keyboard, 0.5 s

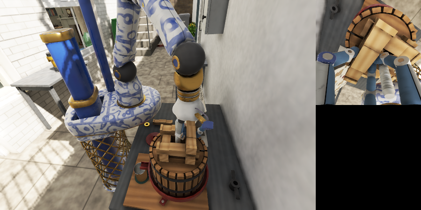R 74 361 327, 5 100 0, -99 5 17, 21, tips 0 -28 146, 6 12 141, -6 12 141. Base. Camera 701, -4 58 81, 100 8 0

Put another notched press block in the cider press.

> d1 f8 s1 x15
